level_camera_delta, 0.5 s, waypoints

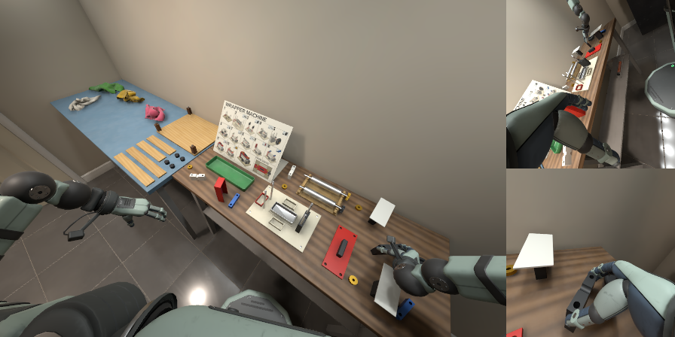R 497 648 185, -2 82 57, 100 0 3, 70, tips 12 -1 105, 20 82 106, 6 82 105, -8 34 52. L -343 525 234, 0 100 0, -97 0 -25, 81, tips 13 9 104, 20 -88 105, 5 -89 105, -8 -34 55. Base. Camera 711, 0 75 66, 100 0 0

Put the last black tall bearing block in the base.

R495408502500499500485t502536497i499482501m500482498r500500497 L500500500t500500500i500500500m500500500r500500499 B500500500
